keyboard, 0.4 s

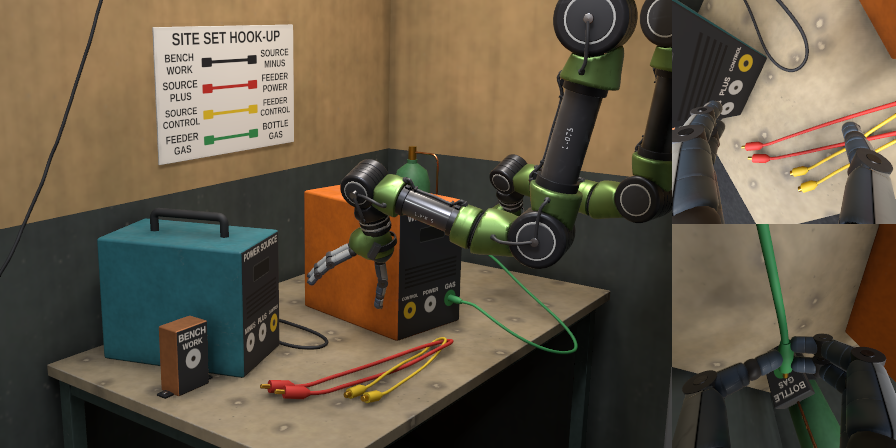R 372 601 2188, -46 87 21, -80 -30 -52, 6, tips 0 -10 126, 12 14 131, -12 13 131. L 23 550 1711, -43 88 20, 90 41 13, 126, tips 0 75 145, 12 -74 147, -12 -74 147. Base. Camera 712, 0 24 97, 100 0 0

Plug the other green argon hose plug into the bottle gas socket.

R> a2 f19 w24 i1 q10 l9 x6 thumb 0 -5 5 index 0 4 3 middle 0 4 3
